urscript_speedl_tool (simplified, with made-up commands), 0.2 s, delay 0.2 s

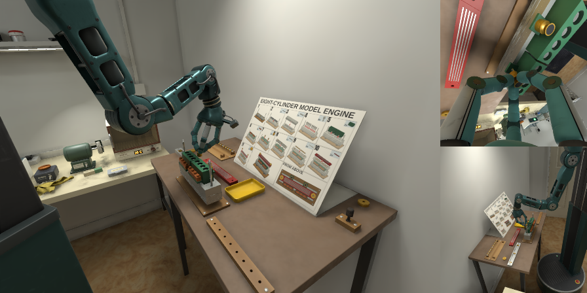R -85 261 652, -37 91 -20, -79 -43 -43, 9, tips 0 -8 149, 13 8 151, -13 8 151. Base. Camera 395, -3 37 93, 100 7 0

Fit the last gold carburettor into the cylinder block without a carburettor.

speedl(in_tool([-0.002, 0.008, 0.019, 0.00, 0.00, 0.00]), a=5)
rq_move(255)
set_thumb([0.000, 0.000, 0.000])
set_index([0.000, 0.000, 0.000])
set_middle([0.000, 0.000, 0.000])
set_base([0.000, 0.000, 0.00])
